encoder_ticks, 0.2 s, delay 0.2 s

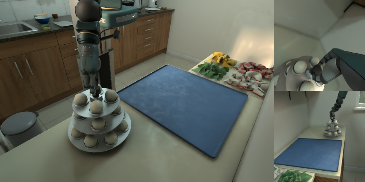R joints 58 40 108 -6 0, 377 -483 203, 0 0 -100, 53 -85 0, 16, tips 13 25 125, 15 68 125, 6 44 70. Torso joints 827. Base. Camera 701 -769 494, -40 70 -59, 85 52 3
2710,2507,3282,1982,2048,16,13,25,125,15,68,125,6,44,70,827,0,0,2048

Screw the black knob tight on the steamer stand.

2710,2507,3282,1983,2048,20,2,24,125,27,70,125,6,44,70,827,0,0,2048
